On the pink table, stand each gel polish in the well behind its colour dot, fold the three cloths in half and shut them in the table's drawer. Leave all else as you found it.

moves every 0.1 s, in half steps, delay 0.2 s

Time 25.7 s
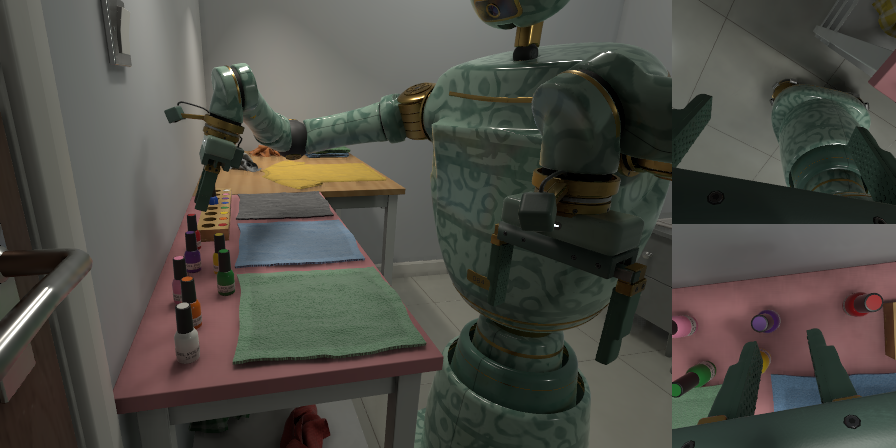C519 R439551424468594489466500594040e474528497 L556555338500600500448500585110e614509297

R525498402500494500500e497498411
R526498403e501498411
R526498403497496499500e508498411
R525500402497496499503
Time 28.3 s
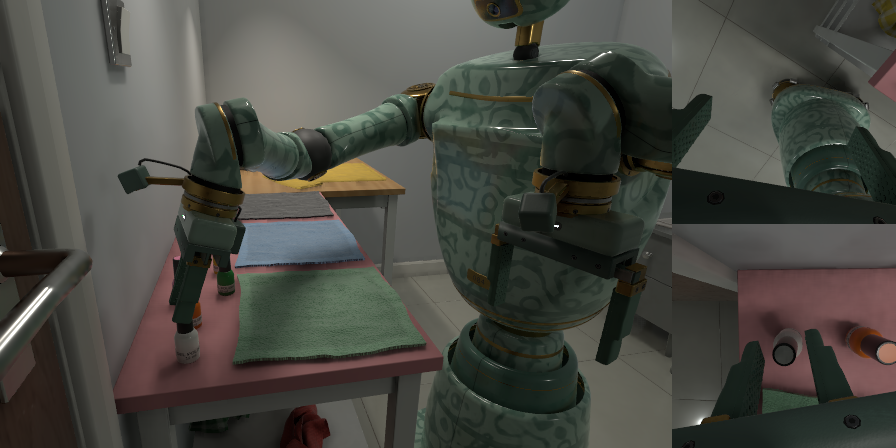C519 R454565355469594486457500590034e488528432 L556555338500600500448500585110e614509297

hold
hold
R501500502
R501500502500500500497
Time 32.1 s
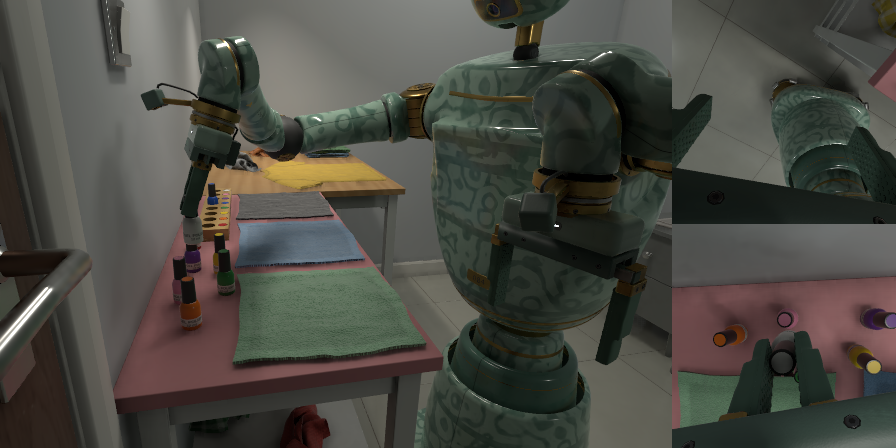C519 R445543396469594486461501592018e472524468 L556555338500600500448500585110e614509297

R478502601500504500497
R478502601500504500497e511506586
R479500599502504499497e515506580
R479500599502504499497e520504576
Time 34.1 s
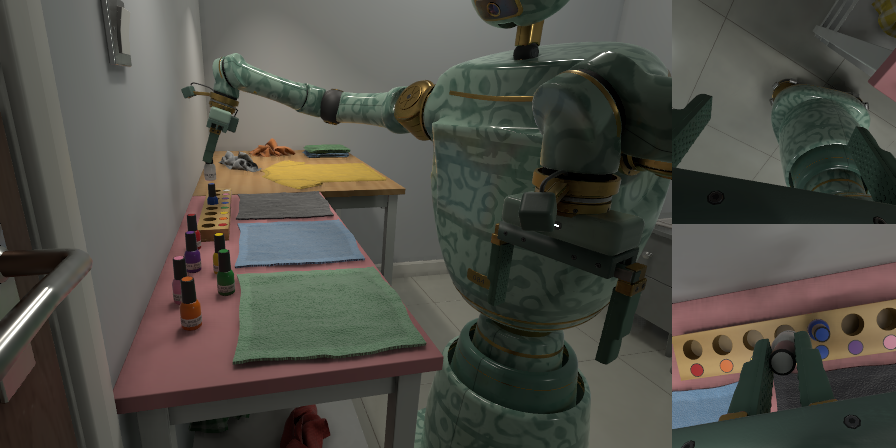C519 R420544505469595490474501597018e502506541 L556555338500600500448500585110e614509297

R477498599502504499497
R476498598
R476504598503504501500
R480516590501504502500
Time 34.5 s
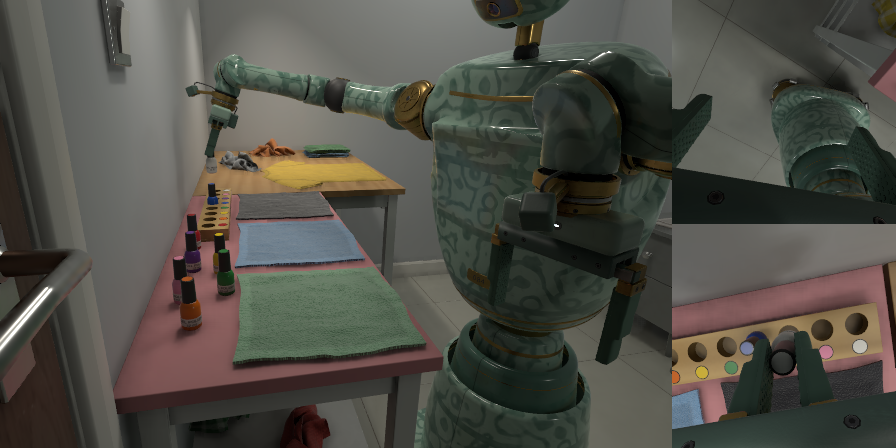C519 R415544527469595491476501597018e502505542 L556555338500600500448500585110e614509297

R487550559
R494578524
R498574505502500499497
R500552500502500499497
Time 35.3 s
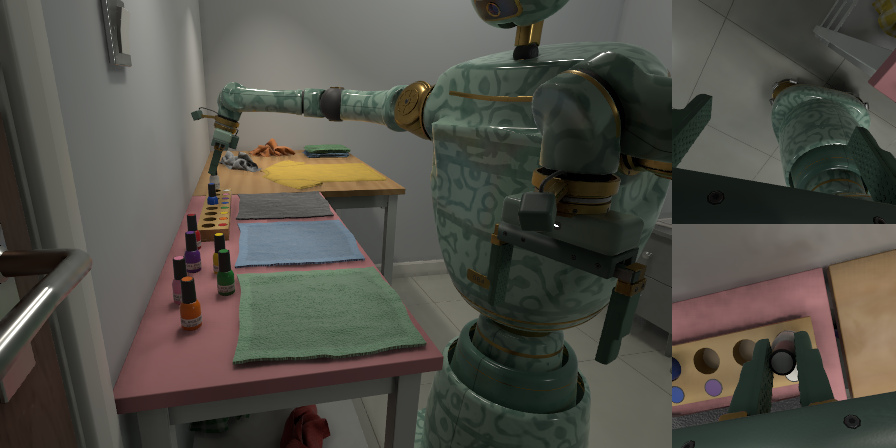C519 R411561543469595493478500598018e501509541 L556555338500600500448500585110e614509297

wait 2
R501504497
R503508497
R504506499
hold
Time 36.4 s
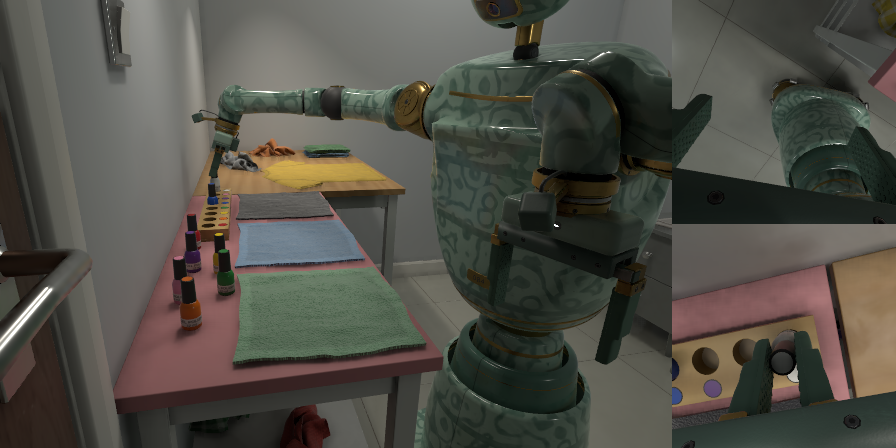C519 R412562542469595492478501598018e501508541 L556555338500600500448500585110e614509297

hold
R503500501500500500497
R503500501500500500497
R502498499500500500497
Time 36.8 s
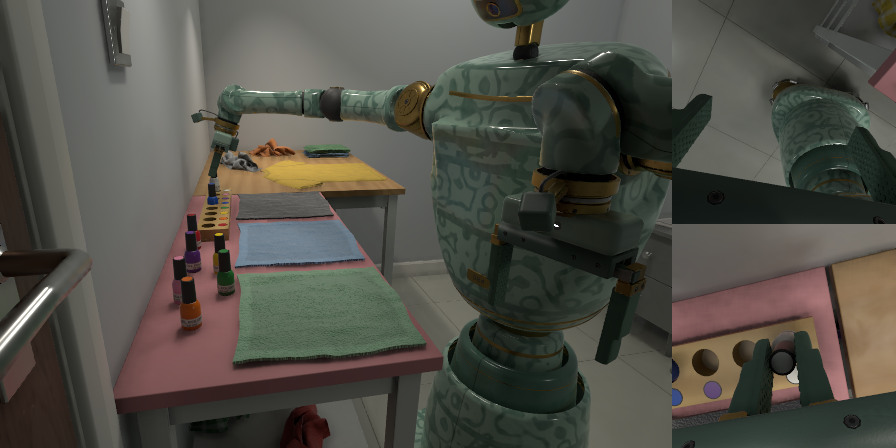C519 R411562542469595492478501598018e501509541 L556555338500600500448500585110e614509297

hold
R500498500500500500497
R501498502500500500497
hold
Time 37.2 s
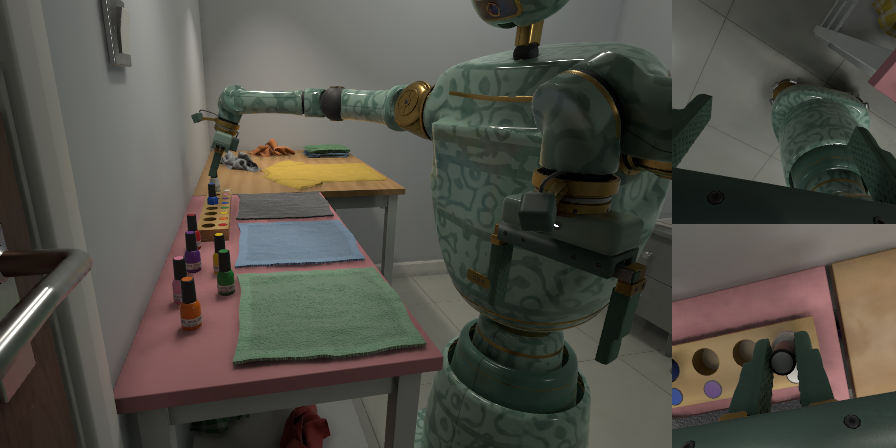C519 R411562542469595492478501598018e501509541 L556555338500600500448500585110e614509297

R502500499500500500497
R502500499500500500497
R500498500500500500497
R500498500500500500497
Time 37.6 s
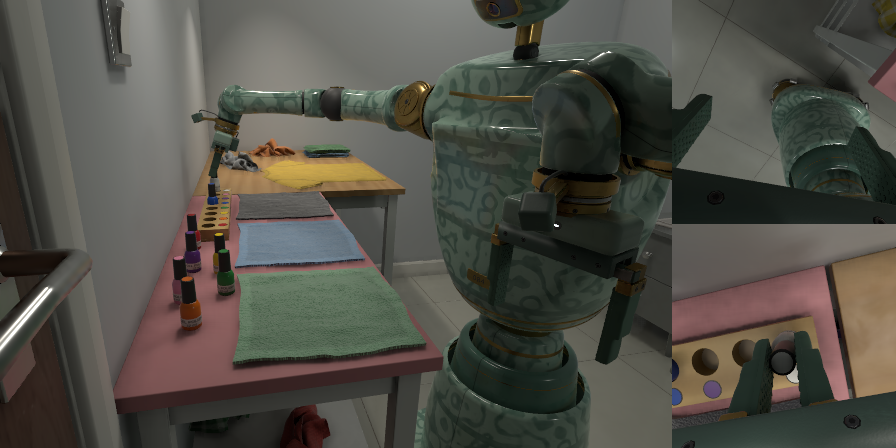C519 R411562542469595492478501598018e501509541 L556555338500600500448500585110e614509297

hold
R503498501500500500497
R503500501500500500497
R500502500498500501497
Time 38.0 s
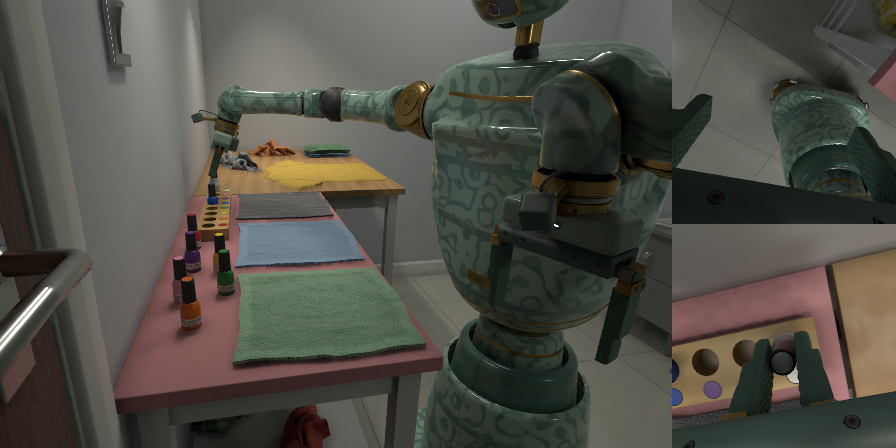C519 R411562542469595492478501598018e501509541 L556555338500600500448500585110e614509297

R500506500498500501497
R500512500500500500497
R500518500
R500518500501500502497
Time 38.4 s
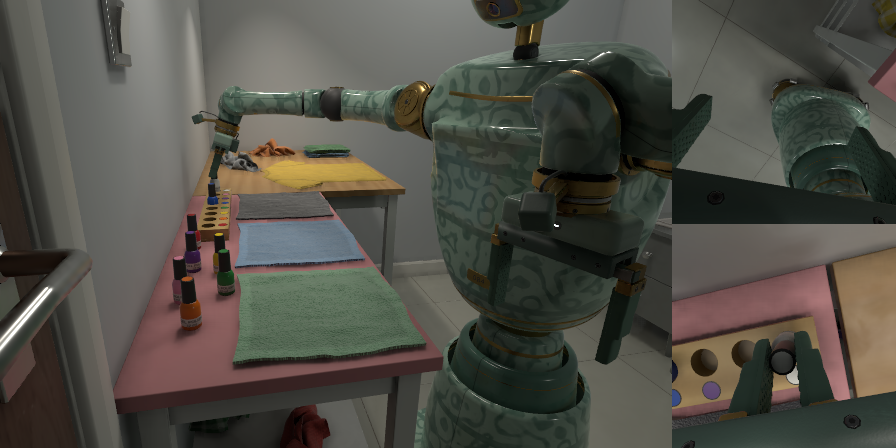C519 R411564542469595492478501598018e501509541 L556555338500600500448500585110e614509297

R500514500
R502508499500500500500
R502504499500500500497
R500500500500500500497
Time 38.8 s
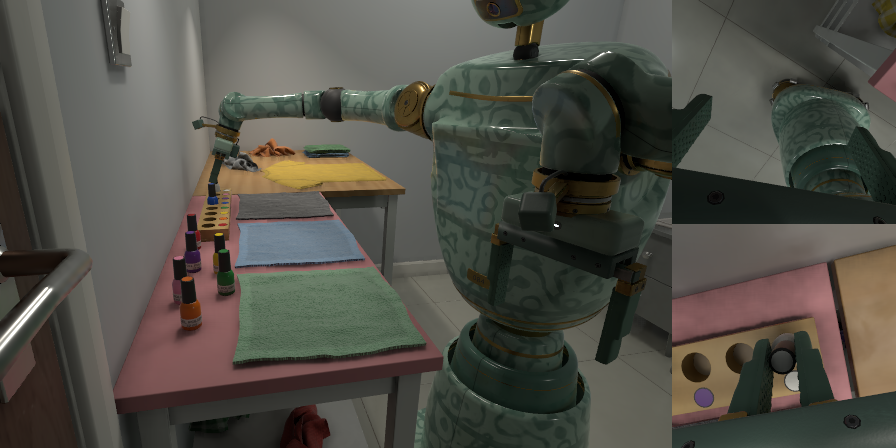C519 R411567542468594492478501598018e501509541 L556555338500600500448500585110e614509297

hold
R501500502500500500497
R501500502500500500497
R500500500500500500510
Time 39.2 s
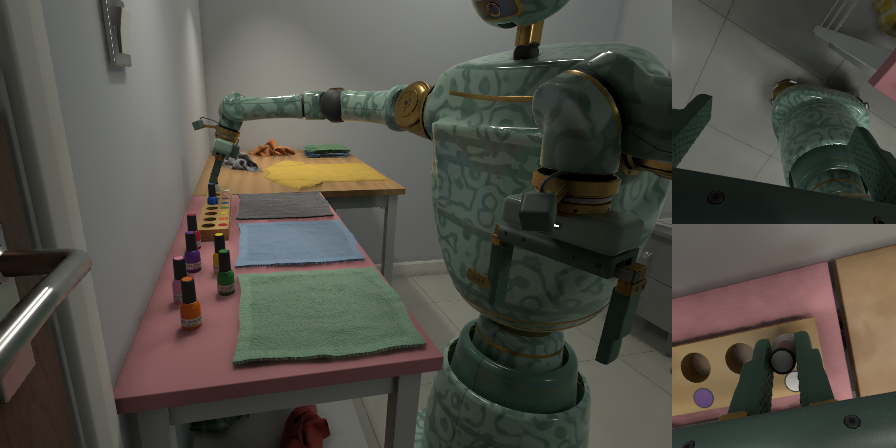C519 R411567542468595492478501598018e501510541 L556555338500600500448500585110e614509297

hold
hold
hold
hold
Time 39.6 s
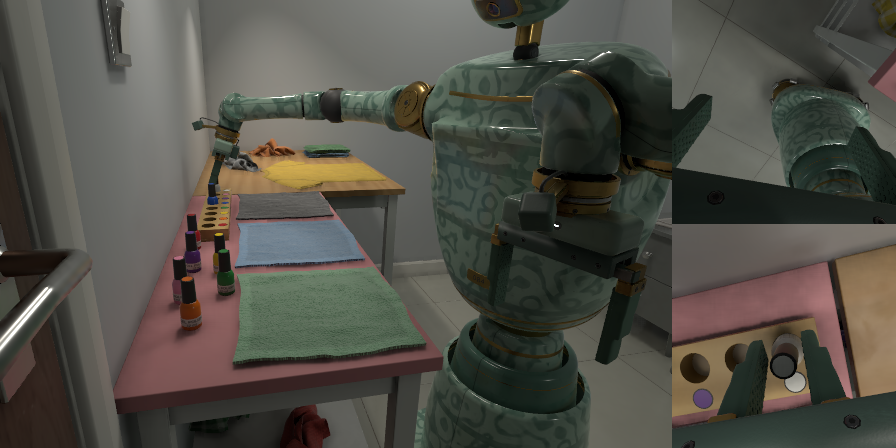C519 R411567542468595492478501598028e501510541 L556555338500600500448500585110e614509297

hold
R503476501
R502450499
R504428490
R507422476
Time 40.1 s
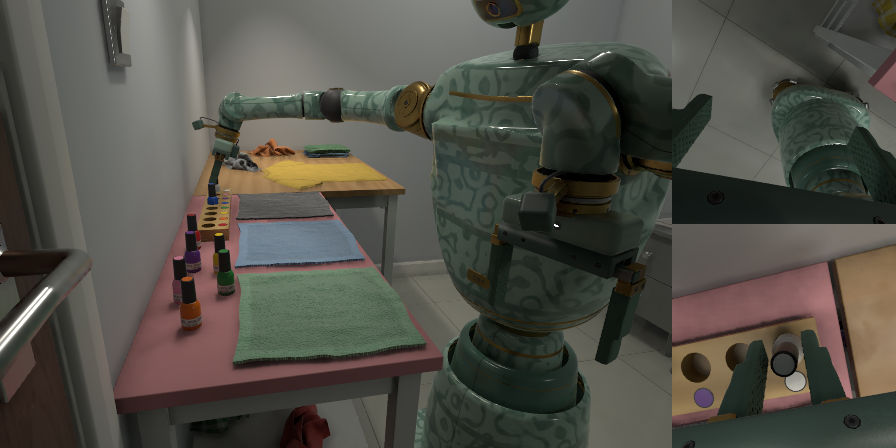C519 R411564542468594492478501598028e501508541 L555555338500600500448500585110e614509297

R511444446
R517478418500498500503
R522496405
R525500402
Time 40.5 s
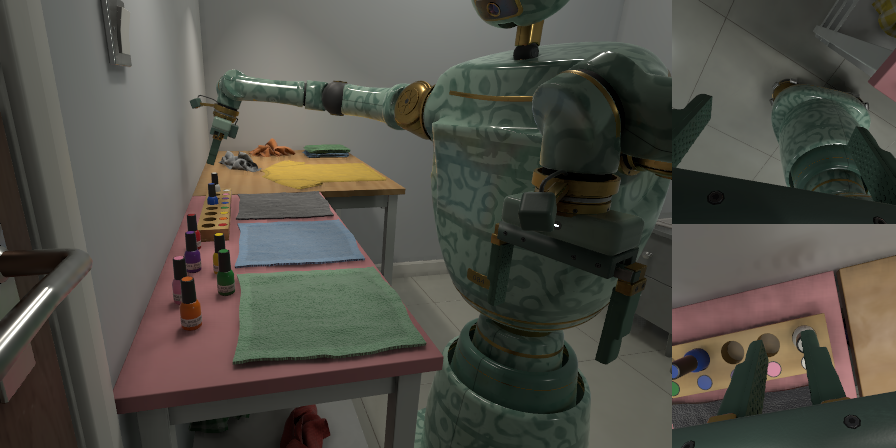C519 R413551534468594493478500598028e503502542 L556555338500600500448500585110e614509297

R523500401497498499500
R521502401
R522502403499498498500
R522502403500498500503e469588476
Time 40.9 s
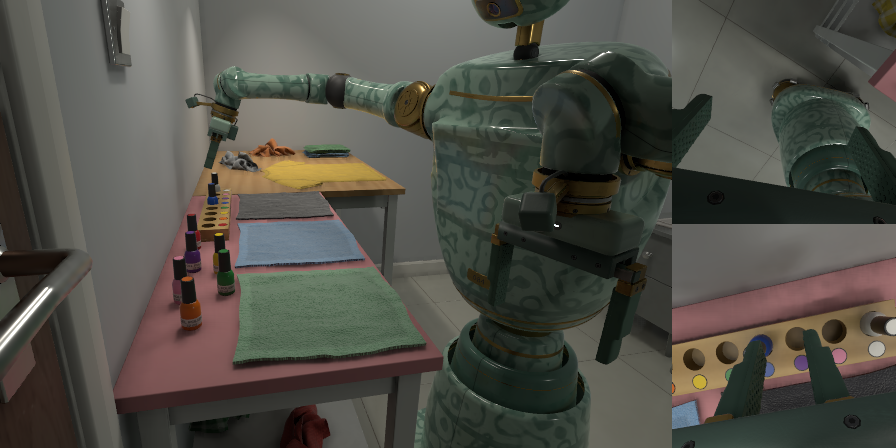C519 R417551513468594492477500597031e502503542 L556555338500600500448500585110e614509297

R521500406498498501500e468576468
R520498404e465560460
R522500403
R519500402500498500500
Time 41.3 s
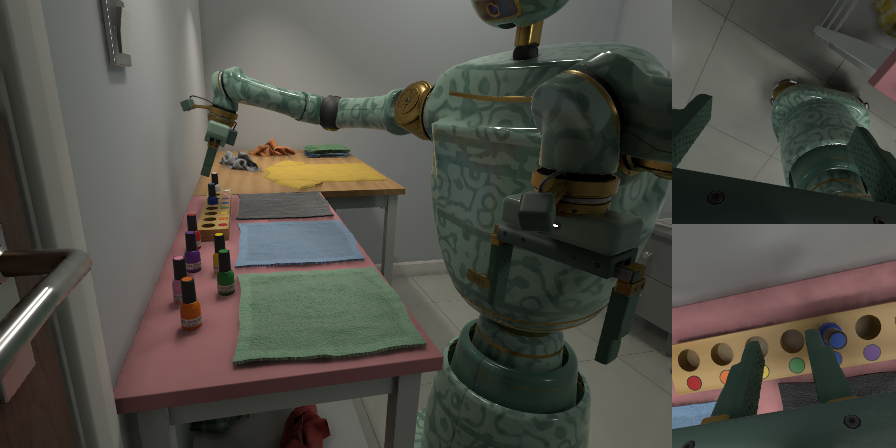C519 R422551492468594491476501597034e495520535 L556555338500600500448500585110e614509297

R522500403
R522500403500498500503
R522500403
R522500403
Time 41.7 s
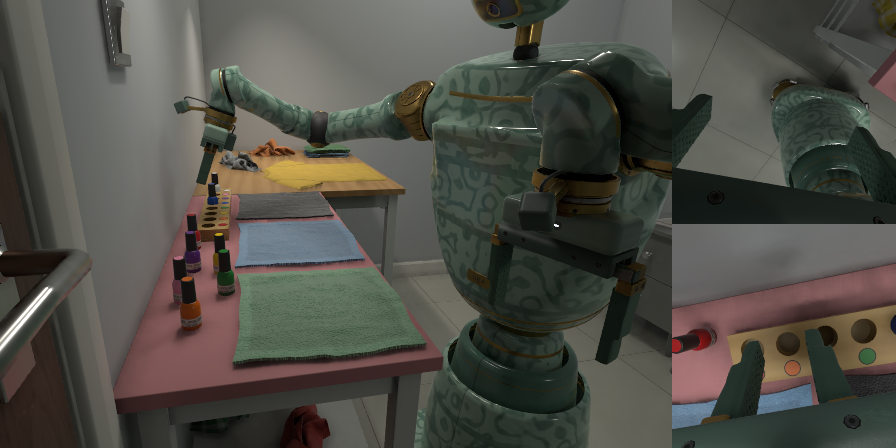C519 R426551470468594492475500597036e487527524 L556555338500600500448500585110e614509297

R520500404497498499500
R520500404e469516428
R521500406500498500500e472512425
R521500406e474506424
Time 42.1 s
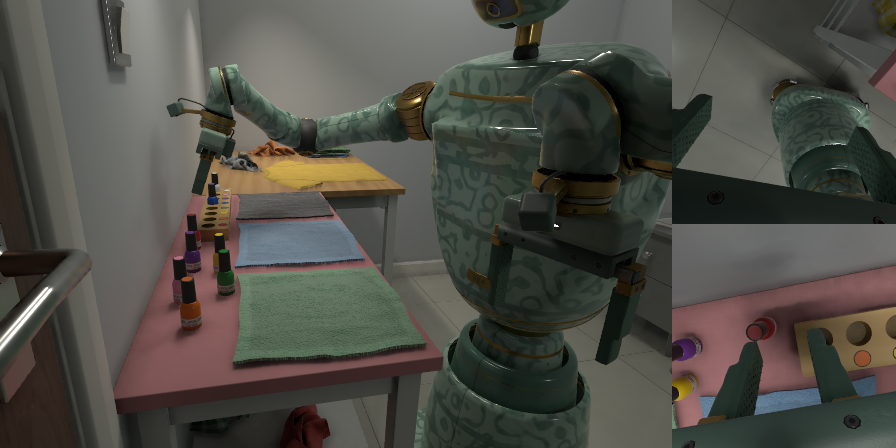C519 R430551449468594491474500596037e479530509 L556555338500600500448500585110e614509297

R522498403e478502423
R522500403498498501503e481500419
R522498403e486498417
R522498403500498500500e490498416
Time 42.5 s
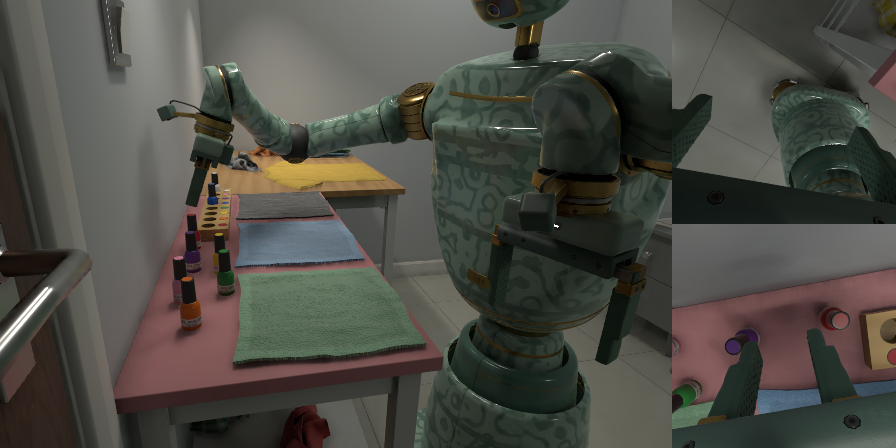C519 R434551428468594491473500596037e474531492 L556555338500600500448500585110e614509297

R520498404e496496413
R520500404498498501500e500498414
R520504404498498501500e507500415
R518518411498498501497e514508421
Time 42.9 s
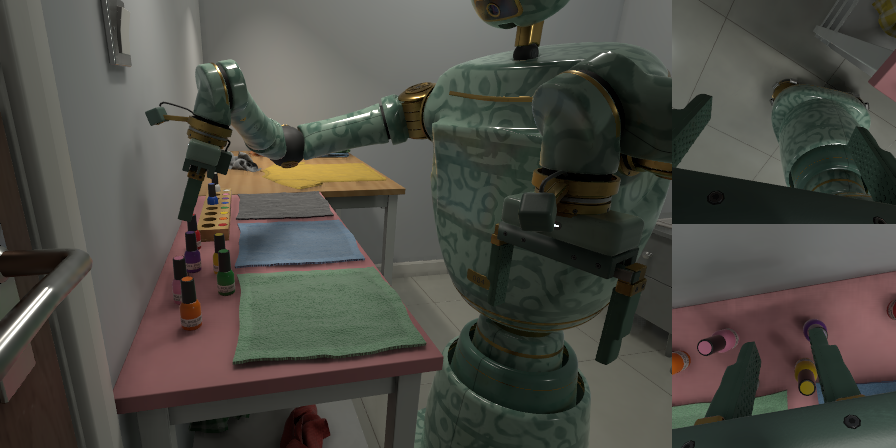C519 R438551407468594491472499596040e473530473 L556555338500600500448500585110e614509297

R509548442e519530451
R499576475
R493574494
R496554500
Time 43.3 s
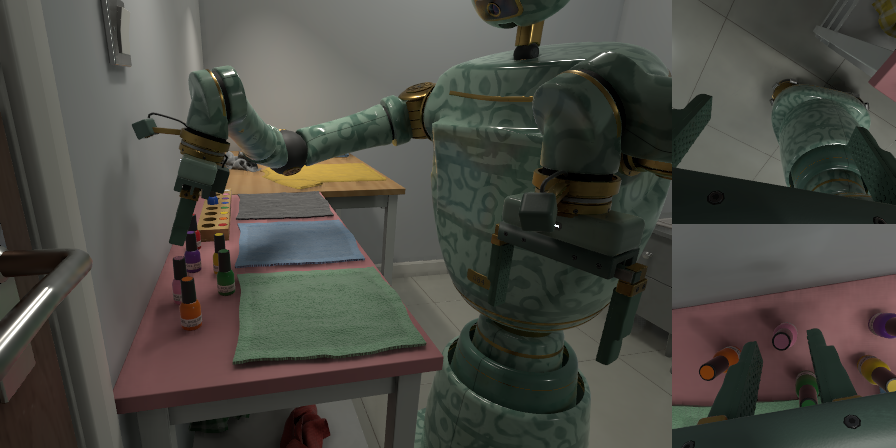C519 R441558391467594490471500596037e476535462 L556555338500600500448500585110e614509297

R499526503
R500508504500500500497
R501500502
hold
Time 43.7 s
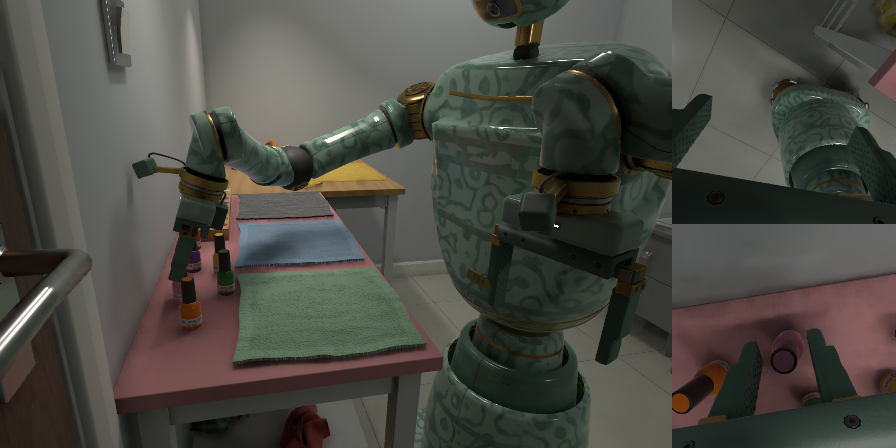C519 R440567390467594490471500596036e478539462 L556555338500600500448500585110e614509297

hold
hold
R501498502500500500497
hold
R501500502500500500497
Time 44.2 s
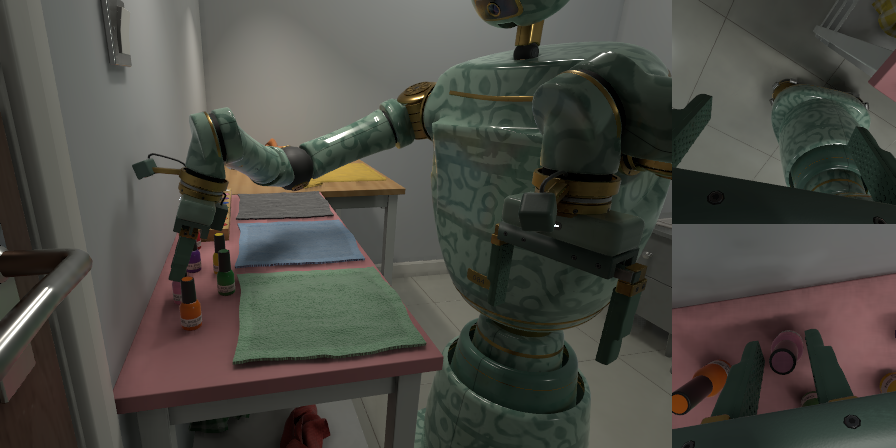C519 R440567390468594490471500596031e478539462 L556555338500600500448500585110e614509297

hold
R502498499500500500497
R502498499
R500498500500500500497
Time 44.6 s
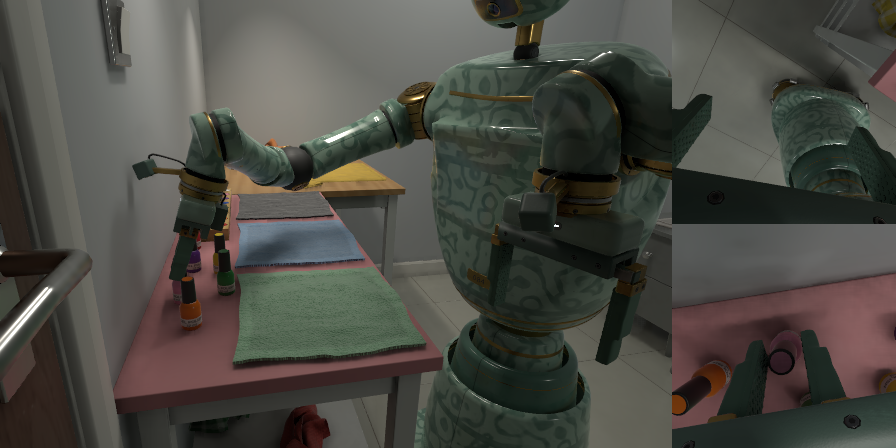C519 R440568391468594490471500596025e478539462 L556555338500600500448500585110e614509297

hold
R501498502500500500497
hold
R501500502500500500497
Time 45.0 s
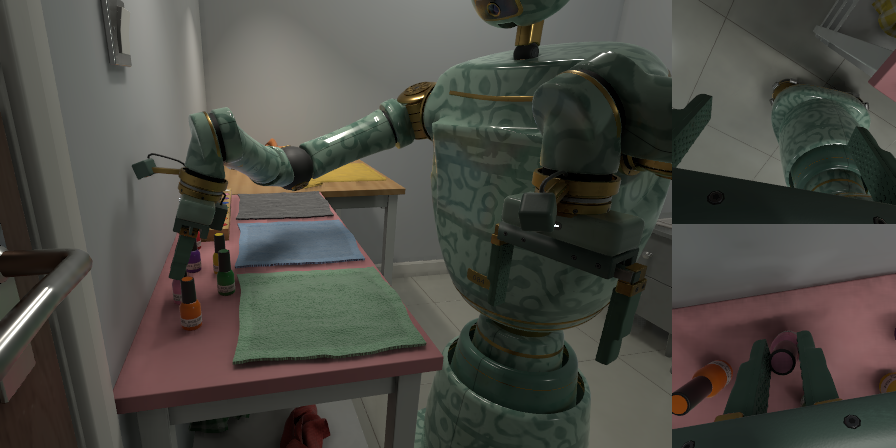C519 R440567390468594490471500596019e478539462 L556555338500600500448500585110e614509297

R500500500
R500500500500500500497
R502500499500500500497
R502500499498500501497
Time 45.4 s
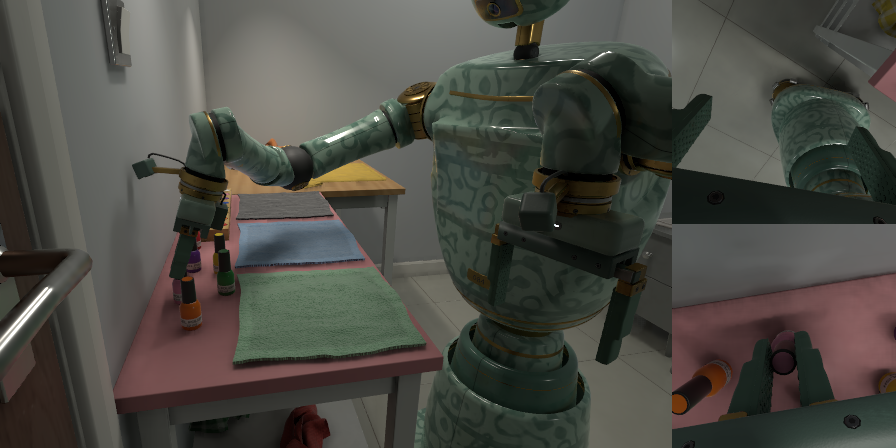C519 R440567391468594490471500596019e478539462 L556555338500600500448500585110e614509297

R502500499498498501497
R501500502500500500497
R501500502500500500497
R500500500500500500497
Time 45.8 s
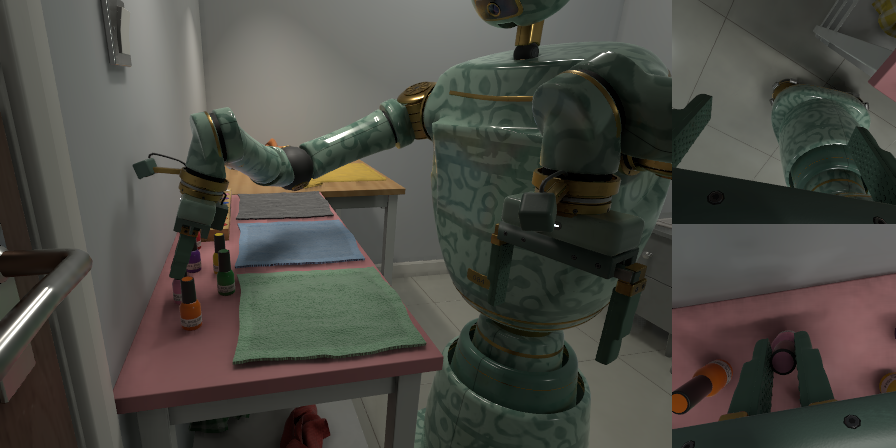C519 R440567391467594490471500596018e478539462 L556555338500600500448500585110e614509297

R500486500500500500497
R500464500
R501434502500500500497
R503410501500500500497
